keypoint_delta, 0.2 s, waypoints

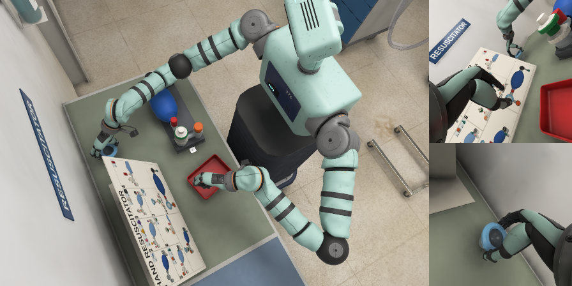R -302 1102 417, 0 100 1, -75 0 -66, 61, tips 13 1 104, 20 75 105, 6 75 105. L 39 1019 271, -40 91 -9, 91 39 -14, 13, tips 13 -22 105, 13 -57 105, 6 -37 62. Base. Camera 1156, 8 92 38, 100 -8 0

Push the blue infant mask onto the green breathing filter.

R502483502482501486508497508t500517500i499493500m500495499 L500500500504502499496498501t500500500i500500500m500500499 B500500500
